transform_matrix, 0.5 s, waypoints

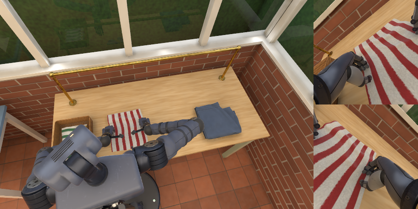R 411 -249 16, 4 7 -100, 100 -2 4, 22, tips 15 26 125, 21 61 126, 4 64 125, -13 64 122, -28 67 109. L 423 -33 16, 3 -8 -100, -99 12 -4, 24, tips 15 -26 124, 21 -65 125, 4 -65 125, -12 -66 121, -28 -65 109. Base. Camera -104 -151 1273, 46 -19 -87, -32 -95 3
right matrix: 0.020 0.999 0.037 0.411 0.997 -0.023 0.068 -0.249 0.069 0.035 -0.997 0.016; gripper: 0.022; thumb: 0.015 0.026 0.125; index: 0.021 0.061 0.126; middle: 0.004 0.064 0.125; ring: -0.013 0.064 0.122; little: -0.028 0.067 0.109
left matrix: -0.126 -0.991 0.033 0.423 -0.989 0.123 -0.077 -0.033 0.072 -0.043 -0.996 0.016; gripper: 0.024; thumb: 0.015 -0.026 0.124; index: 0.021 -0.065 0.125; middle: 0.004 -0.065 0.125; ring: -0.012 -0.066 0.121; little: -0.028 -0.065 0.109
base: 0.000 0.000 0.000

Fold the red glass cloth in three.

right matrix: 0.018 0.998 0.060 0.419 0.998 -0.022 0.066 -0.249 0.067 0.059 -0.996 0.014; gripper: 0.002; thumb: 0.015 0.036 0.125; index: 0.021 0.047 0.125; middle: 0.004 0.055 0.125; ring: -0.013 0.055 0.122; little: -0.028 0.057 0.109
left matrix: -0.123 -0.991 0.062 0.432 -0.990 0.118 -0.080 -0.034 0.072 -0.071 -0.995 0.014; gripper: 0.007; thumb: 0.015 -0.034 0.124; index: 0.021 -0.055 0.125; middle: 0.004 -0.055 0.125; ring: -0.012 -0.057 0.121; little: -0.028 -0.057 0.109
